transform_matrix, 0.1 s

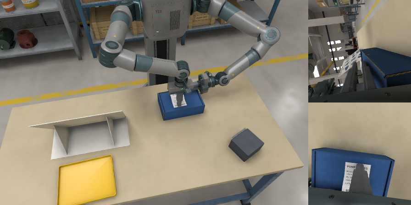R 563 -36 90, 1 0 -100, -1 -100 0, 0. L 471 -4 100, 1 -99 -12, 0 12 -99, 14. Base. Camera 1302 -292 1068, -62 9 -78, 20 98 -4
right matrix: 1.000 -0.006 0.007 0.563 -0.006 -1.000 0.002 -0.036 0.007 -0.002 -1.000 0.090; gripper: 0.000
left matrix: -1.000 0.000 0.007 0.471 -0.007 0.121 -0.993 -0.004 0.000 -0.993 -0.121 0.100; gripper: 0.014
base: 0.000 0.000 0.000

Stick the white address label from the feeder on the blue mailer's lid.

right matrix: 1.000 -0.005 0.003 0.563 -0.005 -1.000 0.003 -0.036 0.003 -0.003 -1.000 0.086
left matrix: -1.000 0.000 0.002 0.471 -0.002 0.118 -0.993 -0.004 0.000 -0.993 -0.118 0.101
